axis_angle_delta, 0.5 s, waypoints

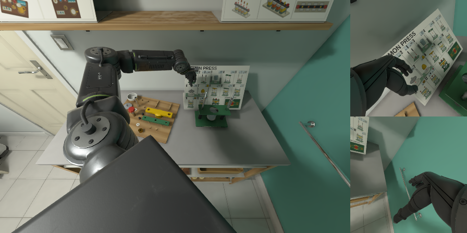R 520 -229 406, 0 0 -100, 100 0 0, 81, tips 13 -10 103, 18 89 104, 3 90 105, -11 90 102, -24 88 86. L 573 423 235, 12 -22 -97, -90 -44 -1, 33, tips 13 -17 105, 20 -62 105, 5 -62 105, -8 -34 56, -18 -33 49. Base. Head 48 52. Camera 104 57 661, 41 46 -79, 74 -67 0

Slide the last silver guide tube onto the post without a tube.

right position: 0.0 0.0 0.0; rotation: -0.87 0.45 -0.18 0.1
left position: -12.9 16.3 -3.9; rotation: 0.47 0.38 0.80 14.9; gripper: 3.2; thumb: 0.0 0.0 0.0; index: 0.0 0.0 0.0; middle: 0.0 0.0 0.0; ring: 0.0 0.0 -0.1; little: 0.0 0.0 0.0
base: 0.0 0.0 0.0
